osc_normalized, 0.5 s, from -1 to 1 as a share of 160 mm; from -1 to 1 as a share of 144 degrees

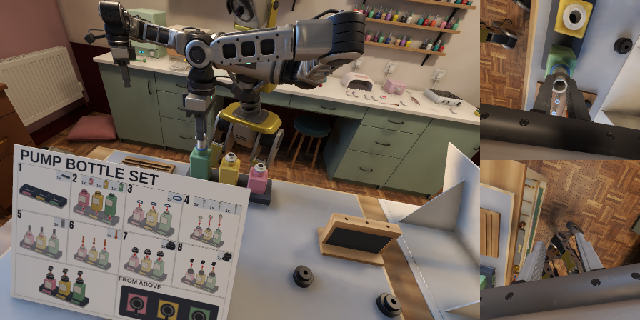R 300 -360 223, 0 0 -100, -65 -76 0, 45. L 408 45 208, 0 0 -100, 95 33 0, 20. Base. Camera 837 343 533, -73 -30 -62, -45 88 11

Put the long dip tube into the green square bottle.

[0.000, 0.000, 0.000, 0.000, 0.000, 0.000, 0.18, 0.000, 0.000, -0.083, 0.000, 0.000, 0.000, 0.68, 0.000, 0.000, 0.000]
